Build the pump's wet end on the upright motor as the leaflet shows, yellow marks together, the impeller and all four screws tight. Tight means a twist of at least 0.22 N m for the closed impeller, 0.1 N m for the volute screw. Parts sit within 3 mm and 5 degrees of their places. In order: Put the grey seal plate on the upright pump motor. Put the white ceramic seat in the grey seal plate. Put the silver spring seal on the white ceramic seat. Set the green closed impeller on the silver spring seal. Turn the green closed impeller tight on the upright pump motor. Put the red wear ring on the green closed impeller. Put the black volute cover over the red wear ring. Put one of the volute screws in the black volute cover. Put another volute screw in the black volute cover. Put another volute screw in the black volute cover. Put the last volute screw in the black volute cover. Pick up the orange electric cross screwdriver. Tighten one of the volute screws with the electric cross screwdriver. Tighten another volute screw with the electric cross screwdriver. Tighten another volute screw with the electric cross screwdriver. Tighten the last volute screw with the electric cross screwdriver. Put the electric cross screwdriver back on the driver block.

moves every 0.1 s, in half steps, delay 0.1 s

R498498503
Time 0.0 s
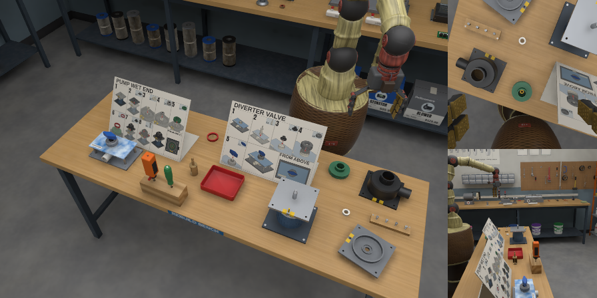C546 R621701486500600500400500503132e624609588

R498502499500502500500
R500512490500506500500
R501532474500512500500
R503552458500520500500
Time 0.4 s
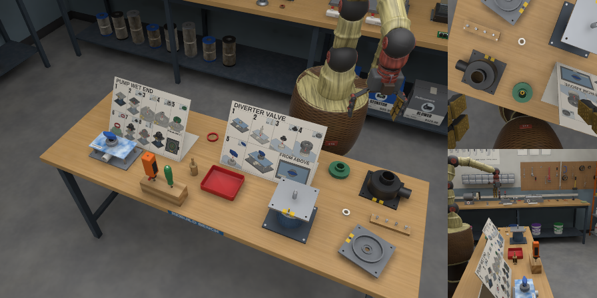C546 R621703485500600500400500506132e624609587

R503568443498526499500
R505578437498530499500
R505582435498532499500
R505584435497532500500
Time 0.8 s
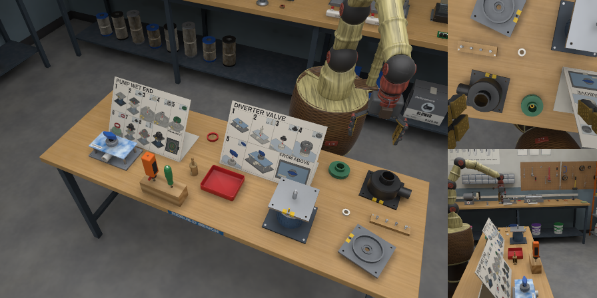C546 R622719472500600501403500526132e624613572

R505584435497532500500
R506584433497532500500
R506584433497532500500
R506586433497532500500
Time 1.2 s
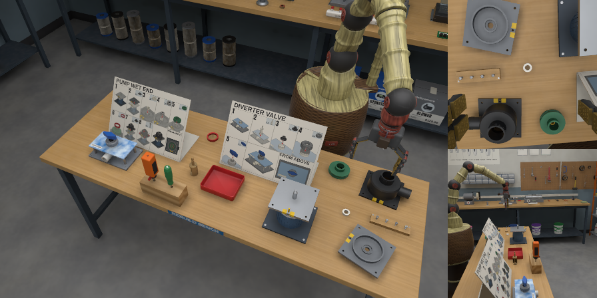C546 R624737457500600501412499548132e624621554

R506584433496532499500
R504584432496532499500
R504582432496532499500
R506584433497532500500
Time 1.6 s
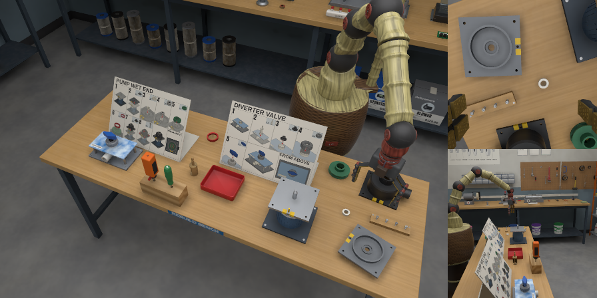C546 R626758441500600501428499569132e625636532

R506584433497530500500
R505586435496530499500
R504588439496528499500
R502592445496526499500
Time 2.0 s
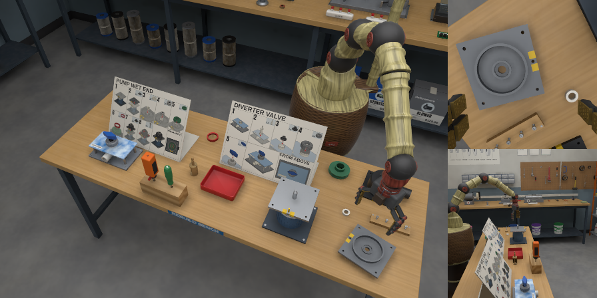C546 R627774428500600501443499582132e625648520

R502590452497522500500
R502584462497518500500
R500566476496512499500
R500544490496506499500
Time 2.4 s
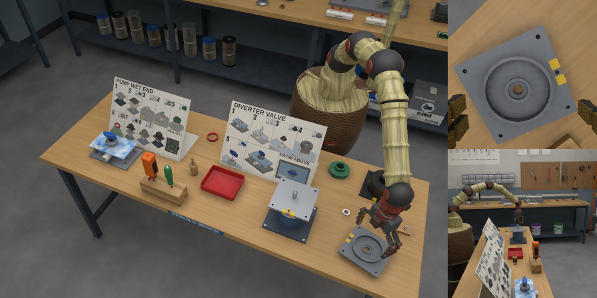C546 R628793419499600501456498590132e626665508

R498518499
hold
hold
hold
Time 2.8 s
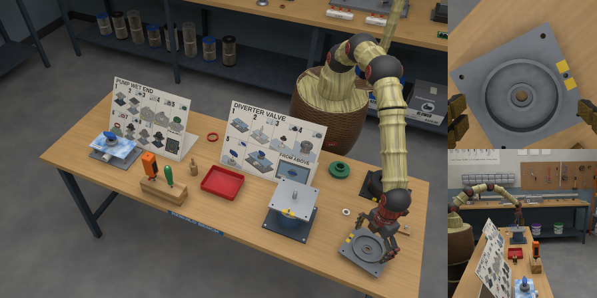C546 R628798418500600500458500591132e626669506

hold
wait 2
R497494505
hold
R496494502
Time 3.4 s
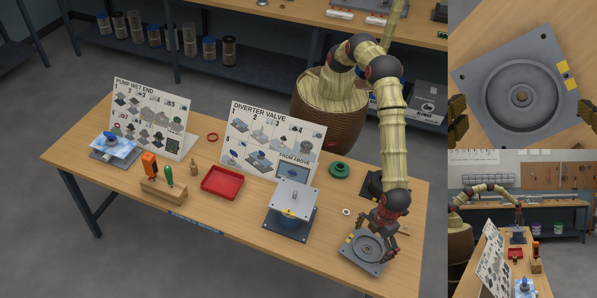C546 R628798418500600500458500591132e626669506

hold
hold
R499510502
R499522502501500498467
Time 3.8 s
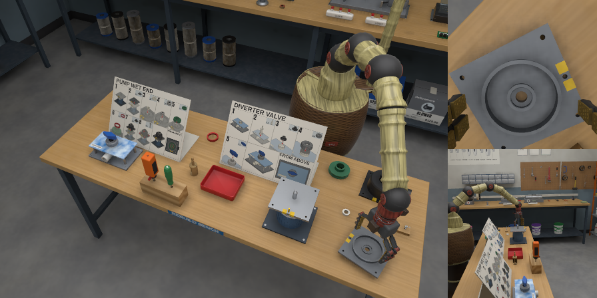C546 R628798418500600500458500591132e626669506

R499530502
R498526499
R499516502
hold
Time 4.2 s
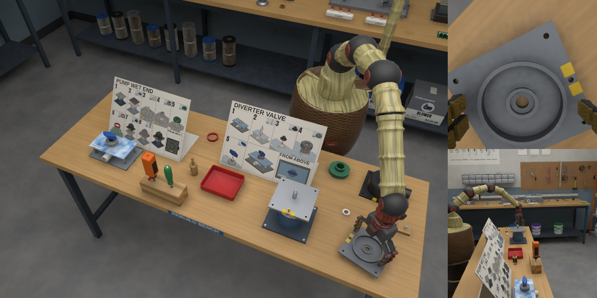C546 R628803418500600501458499591132e626673504

hold
hold
hold
hold
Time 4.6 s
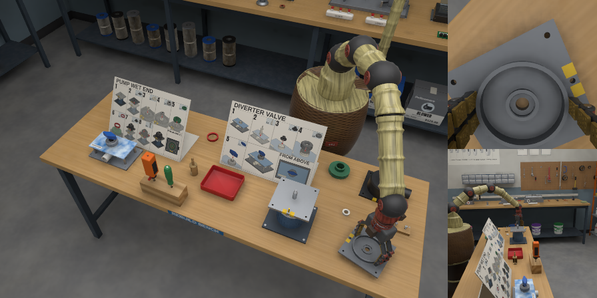C546 R628804418500600500458500591111e626673504

hold
hold
R496484502
R496468502
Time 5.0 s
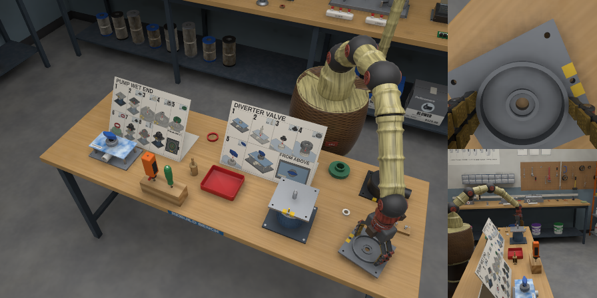C546 R628804418500600500458500591111e626673504

R493438503498496499500
R489412509500492500500
R477394515500484500500
R468388521500476500500
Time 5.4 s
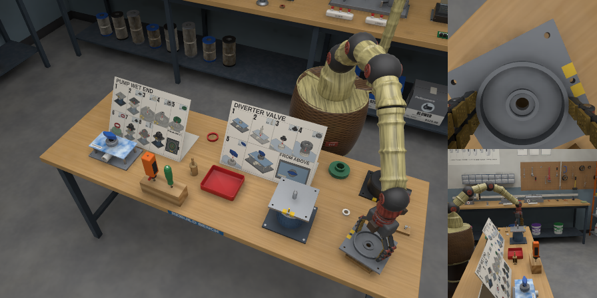C546 R627794418500600500455500589111e625666507

R461390524500472500500
R458392524502470501500
R452398527503464500500
R444408534503456500500
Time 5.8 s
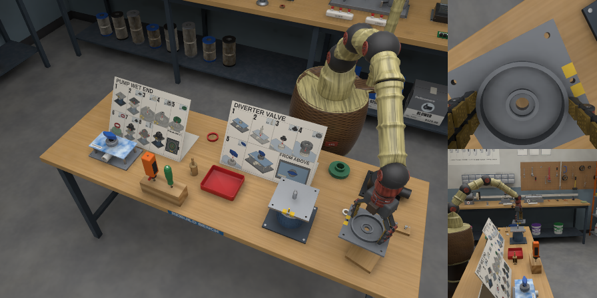C546 R619772422500600499439501579111e622652516

R428432542502446501500
R416456549502436501500
R411472552502432501500
R413478551500432500500
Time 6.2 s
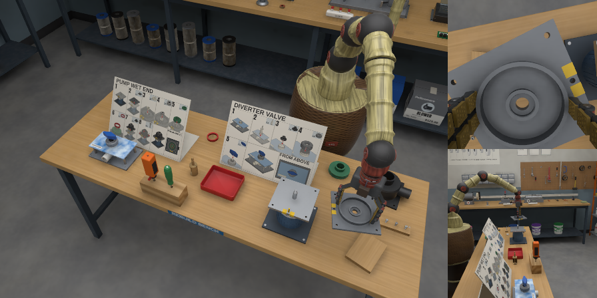C546 R606758430501600500413501549111e615642525

R414482552502434501500
R413484554502434501500
R414486552502432501500
R414490552500432500500
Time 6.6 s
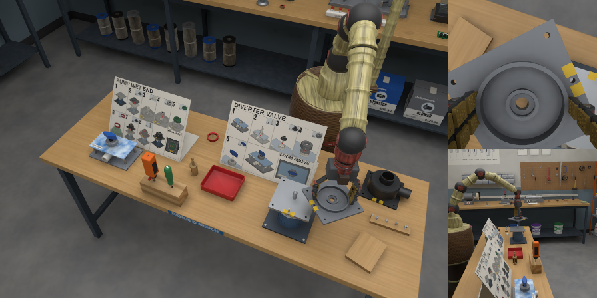C546 R585754442501600500400501495111e606636534

R414492552500432503500
R415494550500434503500
R426504546502442501500
R439516538502452501500
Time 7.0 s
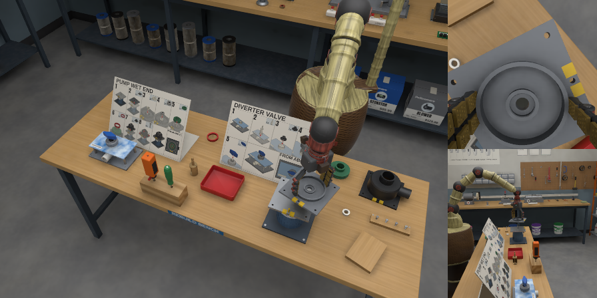C546 R569753451501600500412501453111e601634539

R464524523499470502500
R489524509499488502500
R503512502
R504500501
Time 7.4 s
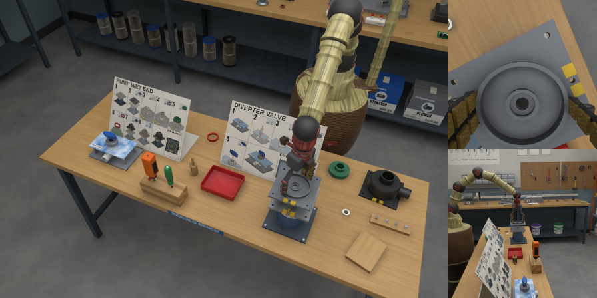C546 R560759456501600500425501433111e596636539

hold
hold
hold
hold
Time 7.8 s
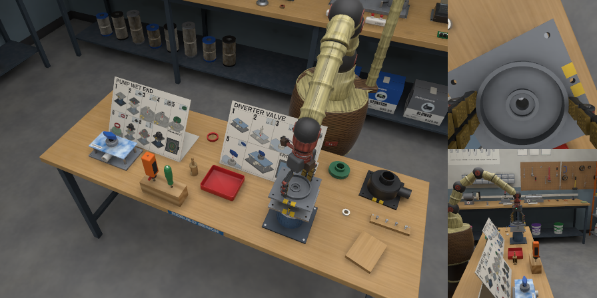C546 R560759456501600500425500434111e596636539

R506496502
hold
hold
hold
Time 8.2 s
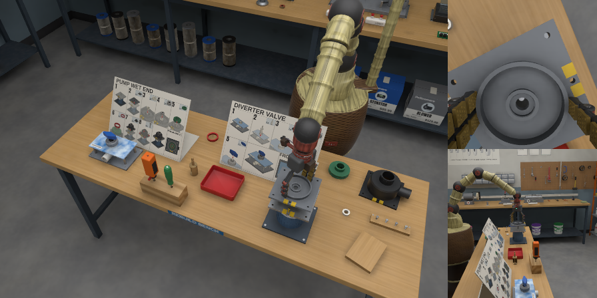C546 R561760456501600500425500434111e596636539

hold
R504498501
R507502500499500502500
R506504502
R503506502
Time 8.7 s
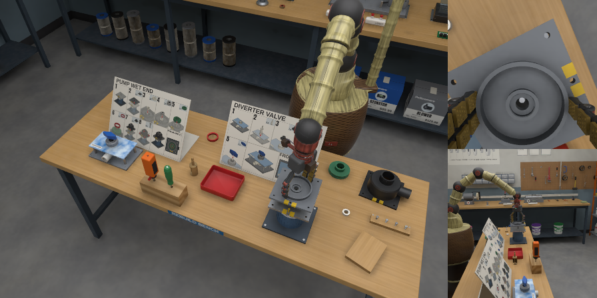C546 R561761456500600500425500434111e597636539

R502506504
R503506502
R502506501
R502506501
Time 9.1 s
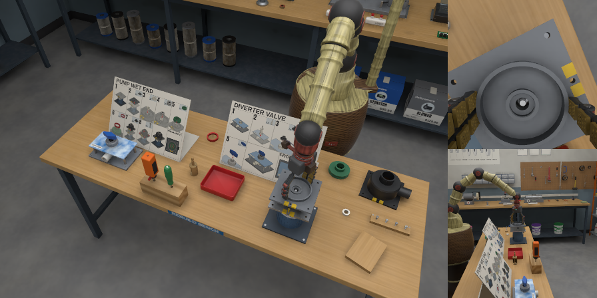C546 R561763456500600500425500434111e596637538

R500506503
R503504502
R503506502
R503506502
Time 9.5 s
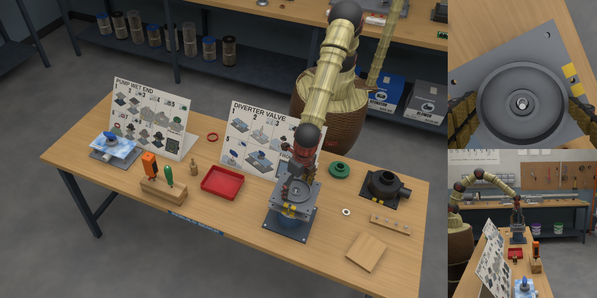C546 R561765456500600500425500434111e596638537

R502506504
R502504501
R502506501
R502506501
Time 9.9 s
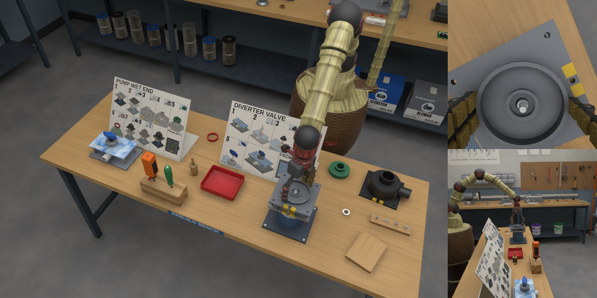C546 R561768456500600500425500434111e595639536

R503508502
R503506502
R503506502
R502506504
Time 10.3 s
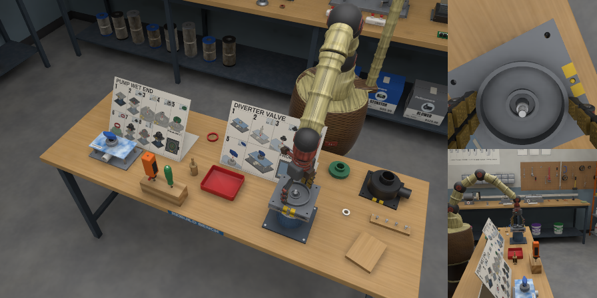C546 R561770456500600500425500434111e595640535

R502508504
R503506502
R502504501
R502500501
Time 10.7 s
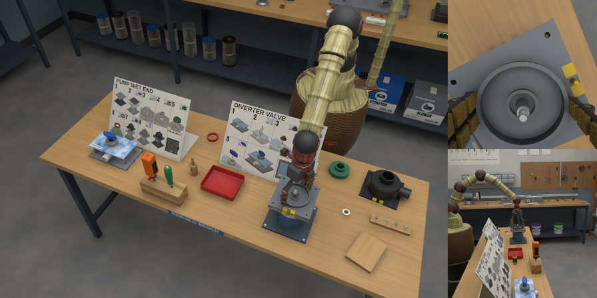C546 R561773456500600500425500434111e595641534

R502500501
hold
hold
R503498502499500502510
R503496502
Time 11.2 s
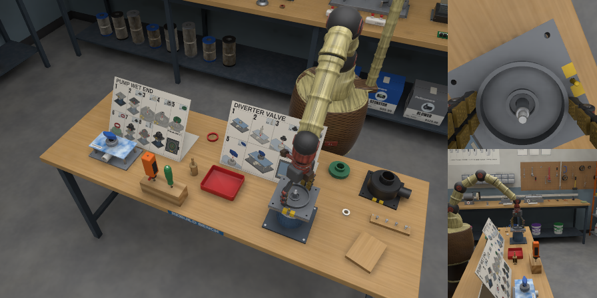C546 R561773456500600500425500434111e595641534

hold
hold
hold
hold
R500496503
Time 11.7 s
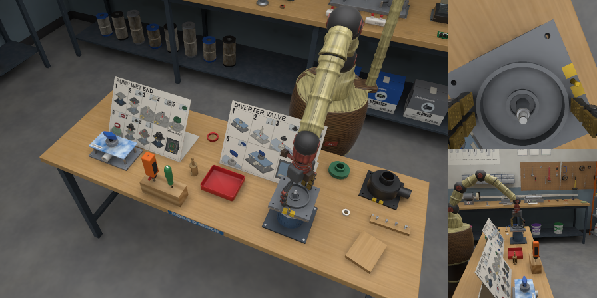C546 R562773456500600500425499434121e595641534

hold
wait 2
R503484502
R503468502
R502442501
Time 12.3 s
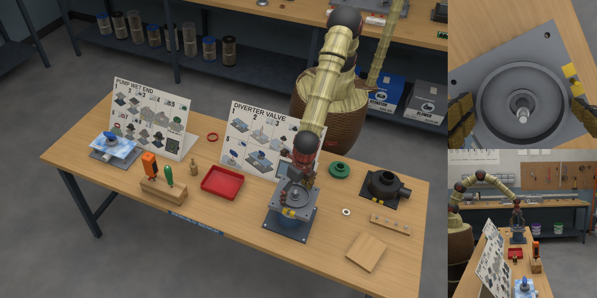C546 R562772456500600500425499434121e595641535

R507424505
R531418505500506500500
R563432508501512498460
R591460510501518498460
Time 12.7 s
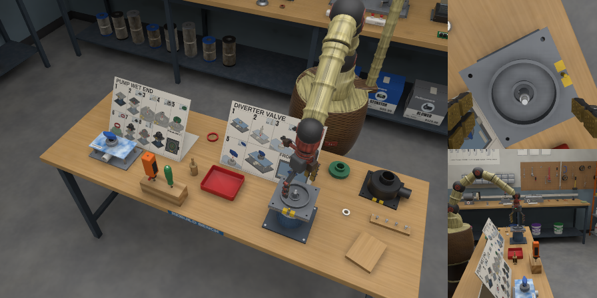C546 R565757456499600499423499436121e601632542

R605490511501520498460
R610510511500520500500
R610516511501520498460
R610518511500520497460
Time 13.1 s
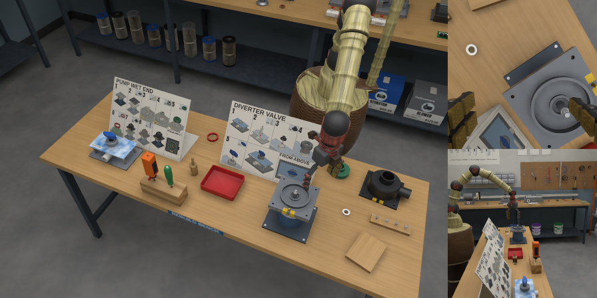C546 R584755458499600499416499446113e608629544

R607522512500518497460
R602530511500518497460
R592544512501518498460
R566570507501512498468
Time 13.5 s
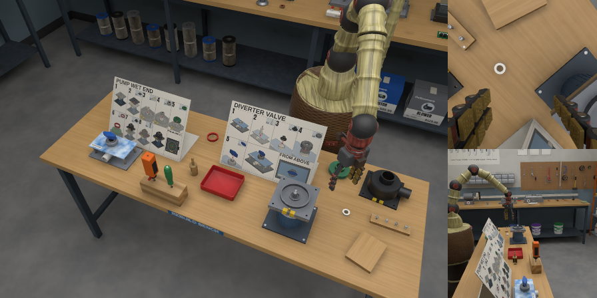C546 R607761460499600499409499459078e617629544

R538592505500506497500
R521606505500504497500
R514606505
R511598505498502499500
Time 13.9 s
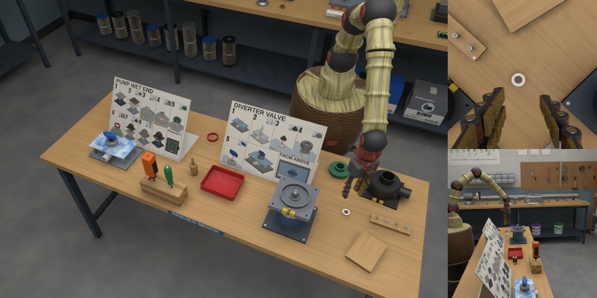C546 R617779461500600500406500465046e621636536

R508584503498502499500
R503560502
R500536503
R498514503
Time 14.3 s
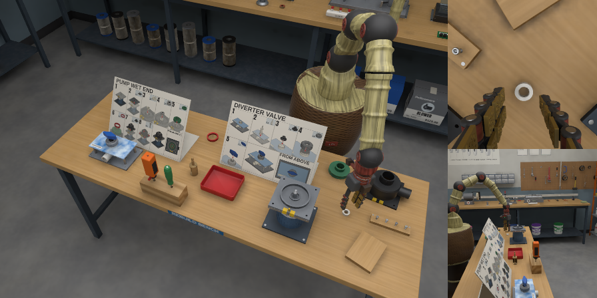C546 R620798461500600501406500466046e622647527

R498502503
hold
hold
hold
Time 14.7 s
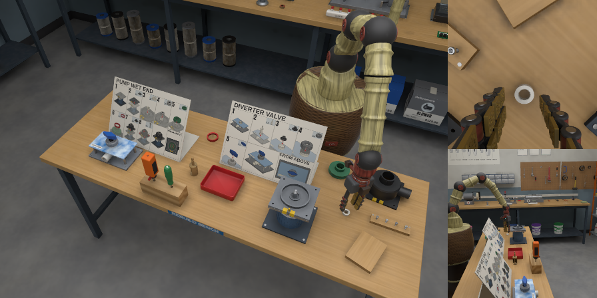C546 R619799461500600500406500466046e621647526

hold
R496498502
R494498501
hold
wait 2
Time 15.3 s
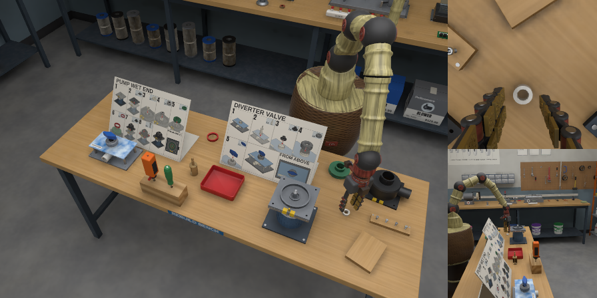C546 R619799461500600500406500466046e621647526

R499502502
R499510502
R498520503
R499526502500500500471
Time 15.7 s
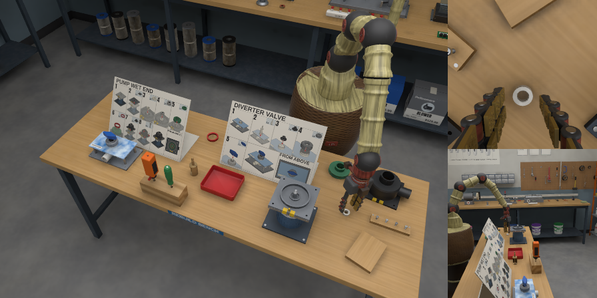C546 R619802461500600500406500466046e621649525

R499524502
R499516502
R498506503
hold
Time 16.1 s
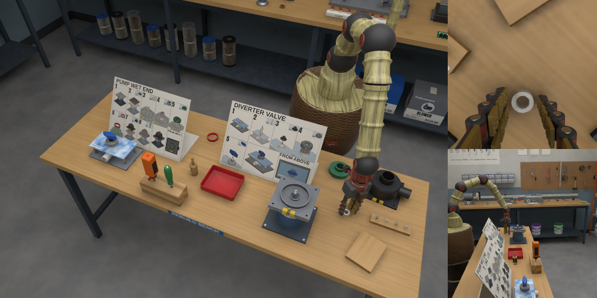C546 R619806461500600500406500466031e621652523

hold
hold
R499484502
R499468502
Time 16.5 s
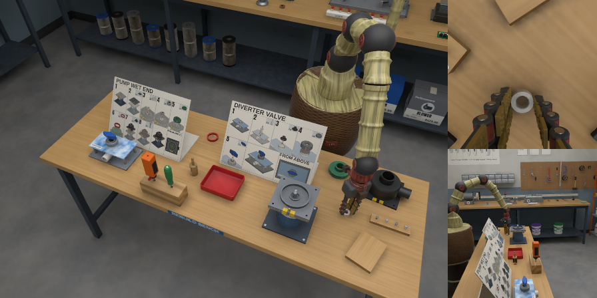C546 R619806461500600500406500466028e621651523

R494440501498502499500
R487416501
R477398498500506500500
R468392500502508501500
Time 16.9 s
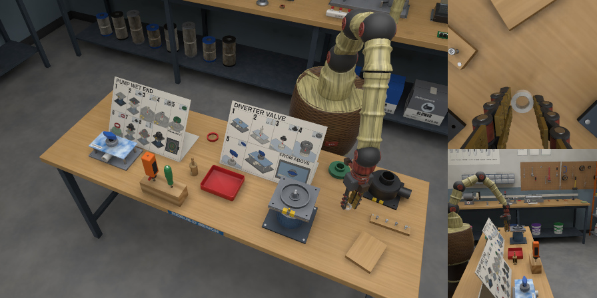C546 R617793461500600499405500467029e621644529

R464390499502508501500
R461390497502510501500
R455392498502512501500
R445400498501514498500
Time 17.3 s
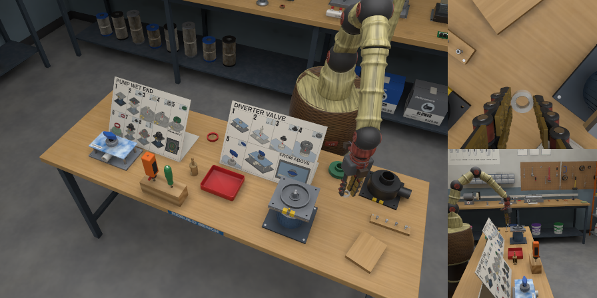C546 R610770460500600499403500474028e618633539

R423424494501518498500
R400452493500524500500
R388470492502526501500
R387476491502528501500
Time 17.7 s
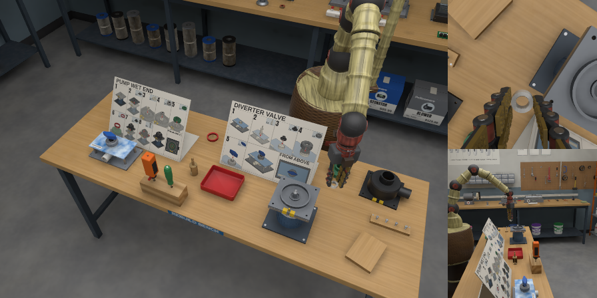C546 R593757459501600499401501488028e613629545

R388476492500528503500
R391480494499528502500
R403496495499524502500
R419514497499520502500
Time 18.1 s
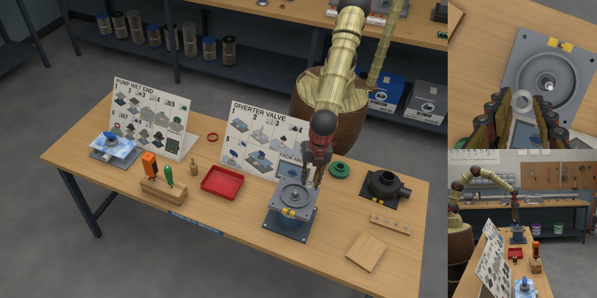C546 R570753457501600500400501508028e603631543

R451526497500512503500
R483526500
R502514501
hold
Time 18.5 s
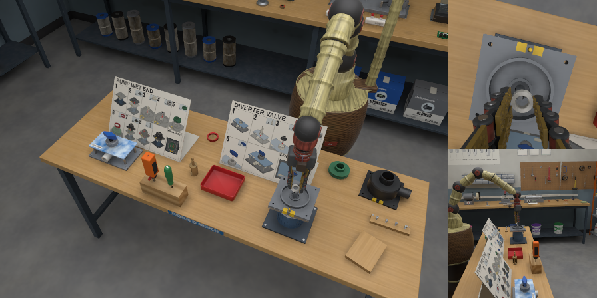C546 R561759456500600500401500516028e597635540

hold
hold
hold
hold
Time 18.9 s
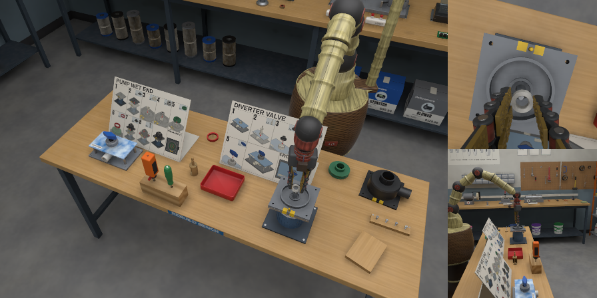C546 R561758456500600500401500515028e597635540

R504496501
R506496502
hold
hold
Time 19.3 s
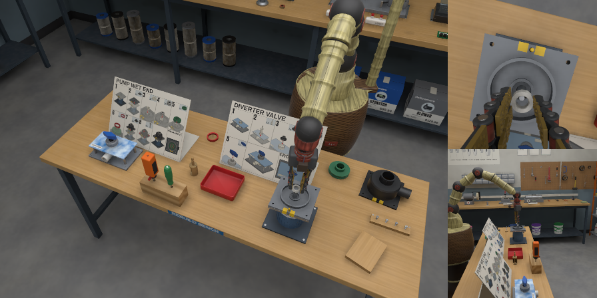C546 R561758456500600500401500515028e597635539

hold
R502498501
R502502501
R502506501
R502508501
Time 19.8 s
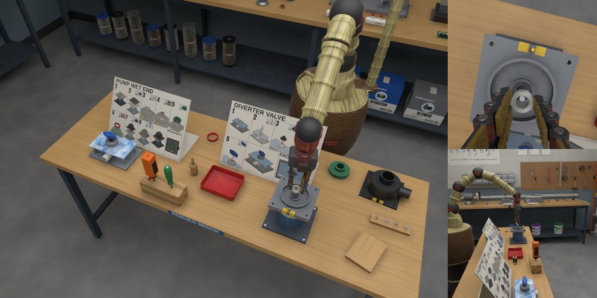C546 R561759456500600500401500515028e597636539

R502506501
R503506502
R503508502
R503508502
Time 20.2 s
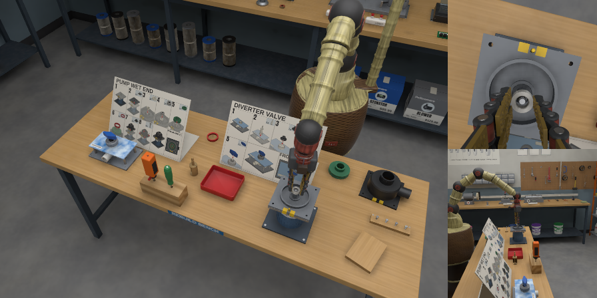C546 R562762456500600500401500515028e597637538

R502508501
R500508503
R502508504
R502508504
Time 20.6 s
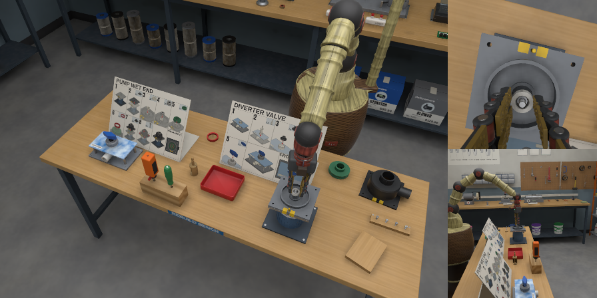C546 R561764456500600500401500515028e596638537

R503508502
R502508501
R502508501
R502506501
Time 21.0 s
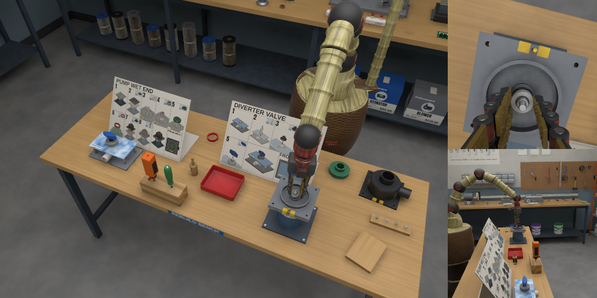C546 R561767456500600500401500515028e596639536

R502506504
R502506504
R503506502
R502504501
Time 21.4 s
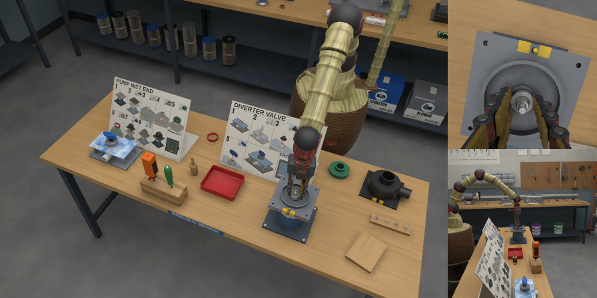C546 R562769456500600500401500515028e595640536

R502502501
R502500501
hold
hold
